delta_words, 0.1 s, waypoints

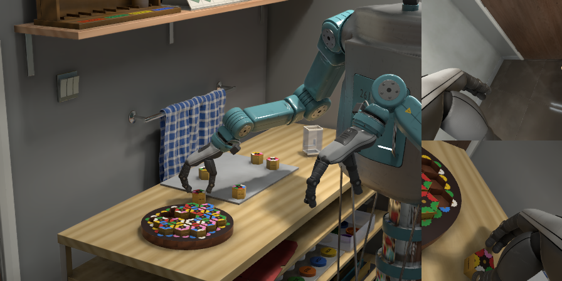R -32 722 1886, -2 100 0, -99 -2 10, 41, tips 15 19 124, 21 75 125, 4 76 125. L 246 509 1298, 0 100 0, 89 0 46, 96, tips 15 12 123, 21 -106 124, 4 -106 125. Base. Camera 767, 0 29 96, 100 0 0

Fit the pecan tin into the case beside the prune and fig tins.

R left 1 down 10 away 1 tipaway 0 close 7t500505500i500495500m500495500 B500500500
